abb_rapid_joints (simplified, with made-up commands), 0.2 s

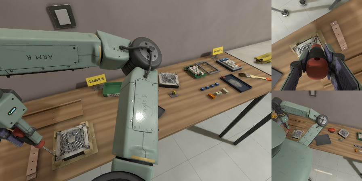R joints 31 108 -58 125 -56 104 -52, 481 192 212, 0 0 -100, 43 90 0, 31. Torso joints 606. Base. Head -20 44. Camera 233 -28 539, 68 -25 -69, -34 -94 0
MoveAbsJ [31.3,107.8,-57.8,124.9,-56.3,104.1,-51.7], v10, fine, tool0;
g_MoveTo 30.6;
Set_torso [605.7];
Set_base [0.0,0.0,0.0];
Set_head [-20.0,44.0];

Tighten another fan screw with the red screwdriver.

MoveAbsJ [30.9,106.9,-57.2,125.1,-56.5,104.9,-80.5], v20, fine, tool0;
g_MoveTo 21.5;
Set_base [-0.2,0.1,0.0];
